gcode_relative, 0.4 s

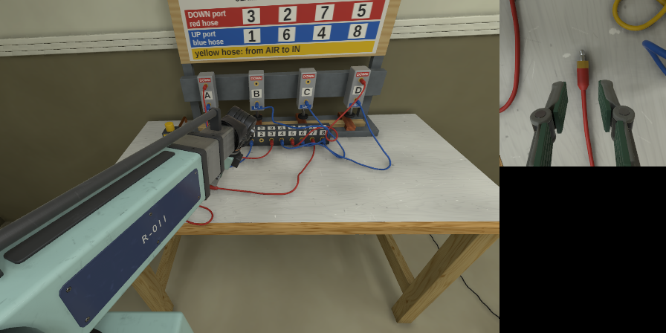R 607 -92 58, 10 41 -91, 97 -24 0, 32. Base. Camera 27 -236 563, 78 4 -62, 2 -100 -5

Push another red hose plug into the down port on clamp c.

G91 G1 X3.5 Y12.2 Z-18.2
